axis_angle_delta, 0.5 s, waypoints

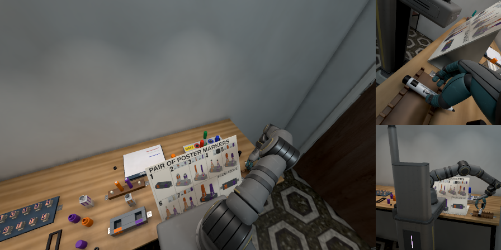R 253 -353 54, -31 -4 -95, 1 100 -4, 28, tips 12 19 104, 20 60 106, 5 59 106. Base. Camera 15 127 762, 67 -27 -69, -38 -93 0

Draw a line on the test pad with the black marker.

position: -0.5 0.0 -2.9; rotation: -0.73 0.18 -0.66 0.7; gripper: 2.8; thumb: 0.0 0.0 0.0; index: 0.0 0.1 0.0; middle: 0.0 0.0 0.0
base: 0.0 0.0 0.0
